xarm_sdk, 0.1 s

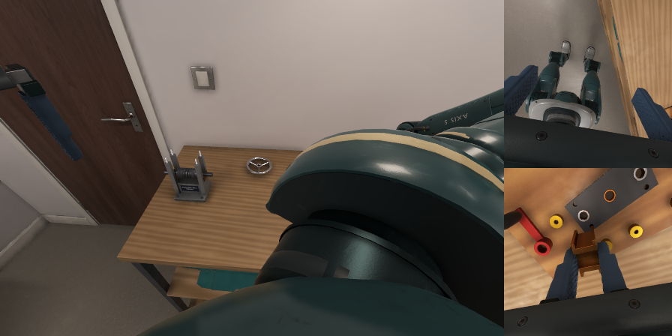R -5 -625 119, 0 -1 -100, -93 -37 0, 24. L 351 -32 445, 0 0 -100, 0 -100 0, 110. Base. Head -54 41. Camera 78 -68 572, 44 -61 -66, -81 -58 0
right.set_servo_cartesian([-4.5, -624.6, 118.9, 179.8, -0.8, -68.5])
right.set_gripper_position(183)
left.set_servo_cartesian([350.6, -32.1, 444.5, -180.0, -0.1, 0.0])
left.set_gripper_position(850)
base.move(0.0, 0.0, 0.0)
head.move(-54.3, 41.3)

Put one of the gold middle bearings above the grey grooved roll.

right.set_servo_cartesian([55.2, -595.3, 133.3, 180.1, -0.7, -67.5])
right.set_gripper_position(72)
left.set_servo_cartesian([350.9, -31.9, 444.4, -180.0, 0.0, 0.0])
base.move(-0.1, 0.0, 0.0)
